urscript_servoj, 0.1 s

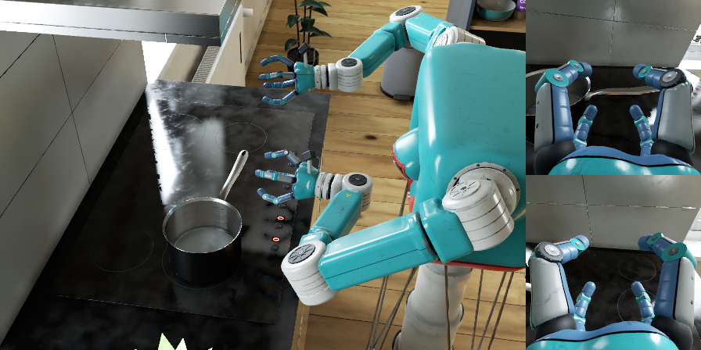R joints 25 73 -43 137 163 57 43, 490 -292 251, 99 13 -11, 2 -71 -70, 79, tips 0 -46 123, 46 0 122, 0 46 123, -46 0 123. L joints 58 18 -89 113 -33 -98 -125, 444 -12 179, 98 -19 -3, -10 -62 78, 69, tips 0 40 123, 42 0 123, 0 -42 123, -42 0 123. Torso joints 585. Camera 257 1092 1132, 13 -75 -65, -99 -17 -1
servoj([0.4334, 1.2699, -0.7507, 2.3962, 2.8414, 0.9898, 0.7491]) # right
rq_move(96) # right
set_thumb([0.000, -0.046, 0.123]) # right
set_index([0.046, 0.000, 0.122]) # right
set_middle([0.000, 0.046, 0.123]) # right
set_ring([-0.046, 0.000, 0.123]) # right
servoj([1.0144, 0.3182, -1.5589, 1.9800, -0.5806, -1.7053, -2.1764]) # left
rq_move(116) # left
set_thumb([0.000, 0.040, 0.123]) # left
set_index([0.042, 0.000, 0.123]) # left
set_middle([0.000, -0.042, 0.123]) # left
set_ring([-0.042, 0.000, 0.123]) # left
set_torso([0.585])

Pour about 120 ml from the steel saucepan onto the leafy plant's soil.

rq_move(95) # right
set_thumb([0.000, -0.047, 0.123]) # right
set_index([0.047, 0.000, 0.123]) # right
servoj([1.0088, 0.3054, -1.5817, 1.8873, -0.5897, -1.6462, -2.1480]) # left
rq_move(135) # left
set_thumb([0.000, 0.032, 0.121]) # left
set_index([0.030, 0.000, 0.120]) # left
set_middle([0.000, -0.030, 0.120]) # left
set_ring([-0.030, 0.000, 0.120]) # left
